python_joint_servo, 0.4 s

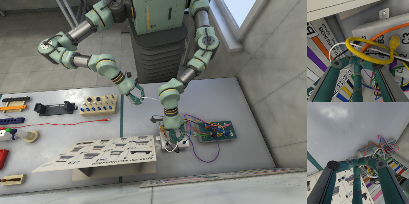R joints 68 68 -71 129 90 -67 35, 467 -220 150, 43 44 -79, 56 56 61, 5, tips 0 -8 142, 11 3 143, -11 3 143. L joints 85 -11 -97 50 76 -79 99, 700 -105 117, 61 2 -79, -79 -8 -61, 0, tips 0 5 146, 8 -5 146, -8 -5 145. Torso joints 353. Base. Camera 802 -242 777, -44 12 -89, 28 96 0
right.servo_j([1.185, 1.189, -1.241, 2.255, 1.578, -1.171, 0.616])
right.gripper.move(0.005)
right.move_thumb(0.000, -0.008, 0.142)
right.move_index(0.011, 0.003, 0.143)
right.move_middle(-0.011, 0.003, 0.143)
left.servo_j([1.487, -0.187, -1.696, 0.876, 1.334, -1.387, 1.720])
left.gripper.move(0.000)
left.move_thumb(0.000, 0.005, 0.146)
left.move_index(0.008, -0.005, 0.146)
left.move_middle(-0.008, -0.005, 0.145)
torso.move(0.353)
base.move(0.000, 0.000, 0.000)

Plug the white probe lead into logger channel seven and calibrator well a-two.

right.servo_j([1.185, 1.188, -1.241, 2.253, 1.579, -1.170, 0.614])
right.gripper.move(0.013)
right.move_thumb(0.000, -0.008, 0.143)
right.move_index(-0.017, 0.000, 0.124)
right.move_middle(0.017, 0.000, 0.125)
left.servo_j([1.480, -0.188, -1.699, 0.877, 1.331, -1.385, 1.723])
left.move_thumb(0.000, 0.002, 0.146)
left.move_index(0.005, -0.004, 0.144)
left.move_middle(-0.007, -0.004, 0.145)
